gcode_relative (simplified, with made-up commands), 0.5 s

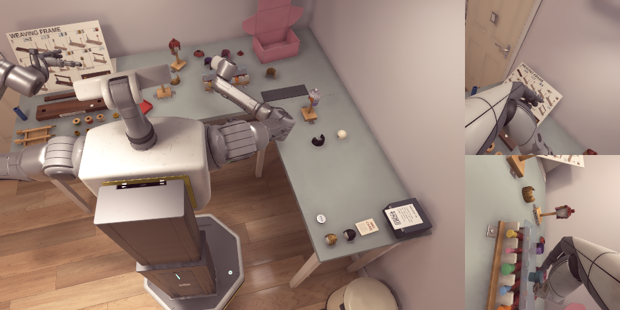R 768 -253 891, 55 -44 -71, 66 75 4, 10, tips 16 33 134, 17 69 135, 7 48 68, -11 47 60. L 542 340 1198, 66 -62 -43, -63 -76 14, 104, tips 9 10 133, 25 -112 135, 6 -113 135, -11 -113 131. Base. Camera -411 -188 1954, 53 -4 -85, -9 -100 -1

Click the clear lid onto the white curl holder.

T1 G91 G1 X2.7 Y2.0 Z-6.0 A-0.1 B0.1 C-0.8 S0.0
